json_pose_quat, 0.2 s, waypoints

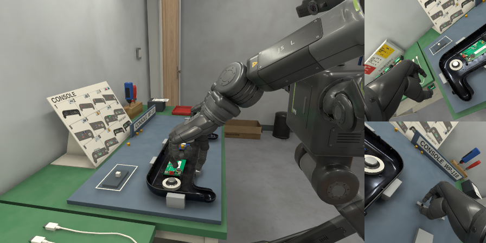R 463 -343 40, 3 -1 -100, 100 0 3, 5, tips 15 32 125, 15 61 126, 6 44 74, -10 40 66, -22 39 59. L 419 309 167, 0 0 -100, -100 0 0, 25, tips 15 -19 125, 15 -74 126, 7 -44 74, -10 -40 66, -21 -39 60. Base. Camera 354 758 428, 16 -93 -32, -98 -17 1
{"right": {"position": [0.463, -0.343, 0.040], "rotation": [0.013, 0.708, 0.706, 0.007], "gripper": 0.005, "thumb": [0.015, 0.032, 0.125], "index": [0.015, 0.061, 0.126], "middle": [0.006, 0.044, 0.074], "ring": [-0.010, 0.040, 0.066], "little": [-0.022, 0.039, 0.059]}, "left": {"position": [0.419, 0.309, 0.167], "rotation": [0.001, -0.705, 0.709, -0.002], "gripper": 0.025, "thumb": [0.015, -0.019, 0.125], "index": [0.015, -0.074, 0.126], "middle": [0.007, -0.044, 0.074], "ring": [-0.010, -0.040, 0.066], "little": [-0.021, -0.039, 0.060]}, "base": [0.000, 0.000, 0.000]}

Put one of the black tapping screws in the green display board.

{"right": {"position": [0.463, -0.343, 0.037], "gripper": 0.006, "index": [0.015, 0.062, 0.126], "little": [-0.021, 0.039, 0.059]}, "left": {"position": [0.420, 0.309, 0.167], "thumb": [0.015, -0.020, 0.125], "index": [0.015, -0.075, 0.126], "middle": [0.007, -0.043, 0.074], "ring": [-0.010, -0.040, 0.065]}}
